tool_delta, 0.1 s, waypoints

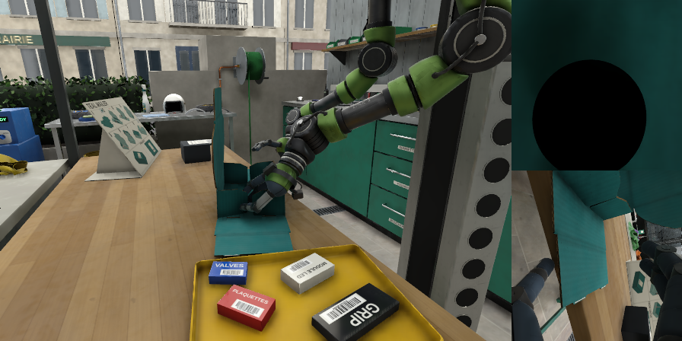R 23 279 1004, -75 30 -59, -37 -93 -1, 103, tips 0 -60 146, 12 59 147, -12 59 147. L -35 290 652, -74 66 15, 4 26 -96, 0, tips 0 1 142, 12 -12 148, -12 -11 147. Base. Camera 316, -1 29 96, 100 2 0

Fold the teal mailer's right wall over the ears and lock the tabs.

R533527521500499500524t500486500i500515499m500515499 L509506504500496501501t500485492i500522490m500518492 B500500500
